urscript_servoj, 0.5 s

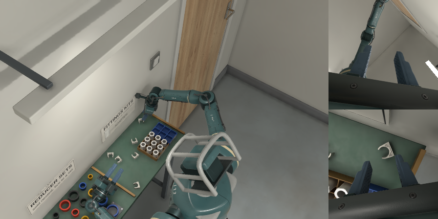R joints 94 53 -116 69 -74 55 160, 581 -389 78, 23 13 -96, 51 -86 0, 43. L joints 15 4 -5 89 -67 81 -140, 445 30 200, -1 -94 34, 47 29 83, 42. Torso joints 476. Base. Camera -111 683 1764, 29 -55 -78, -83 -55 8
servoj([1.6455, 0.9203, -2.0232, 1.2010, -1.2849, 0.9631, 2.7947]) # right
rq_move(156) # right
servoj([0.2670, 0.0664, -0.0795, 1.5533, -1.1657, 1.4221, -2.4443]) # left
rq_move(158) # left
set_torso([0.476])
set_base([0.000, 0.000, 0.0000])

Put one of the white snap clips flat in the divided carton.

servoj([1.6257, 0.9047, -2.0153, 1.1652, -1.2744, 0.9533, 2.7761]) # right
rq_move(165) # right
set_base([0.000, 0.000, -0.0001])
